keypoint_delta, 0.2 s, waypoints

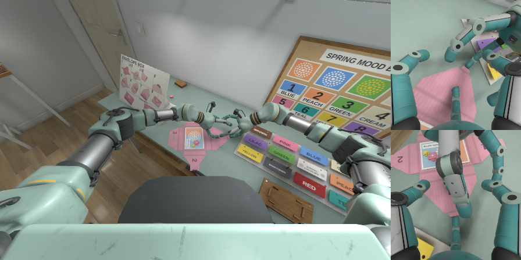R 166 563 435, -71 70 12, 49 36 80, 104, tips 0 -60 147, 52 30 147, -52 30 147. L 145 566 465, 79 59 14, 60 -71 -36, 105, tips 0 60 147, 52 -30 146, -52 -30 147. Base. Head 0 52. Camera 621, 0 79 61, 100 0 0

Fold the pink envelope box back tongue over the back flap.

R495500500499498497503502504i500500500m501500500 L500508498508489495492508507t500499501i500500500m486484497 B500500500 E499500
